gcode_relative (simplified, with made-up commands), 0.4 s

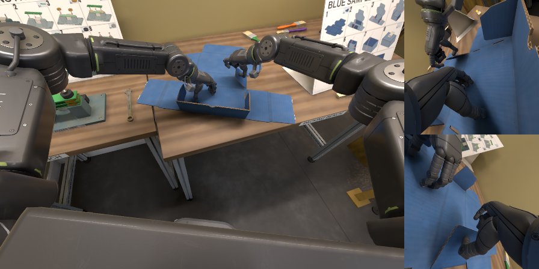R 701 -66 43, 30 0 -95, 49 85 16, 27, tips 16 12 90, 13 68 91, 5 36 62, -9 34 55, -18 33 50. L 584 45 15, 1 0 -100, -61 80 0, 60, tips 13 -3 105, 17 -75 105, 3 -76 105, -10 -76 102, -23 -76 91. Base. Head 6 57. Camera 120 7 466, 54 5 -84, 10 -99 0

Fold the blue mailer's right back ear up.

T1 G91 G1 X1.2 Y11.5 Z-21.3 A0.0 B0.0 C0.0 S29.0
T1 M100 (thumb) -2.2 -1.6 0.5
T2 G91 G1 X-0.3 Y0.3 Z0.2 A0.0 B0.0 C0.0 S66.7
T2 M100 (thumb) -1.2 0.6 -0.2
M100 (base) 0.1 -0.1 0.0
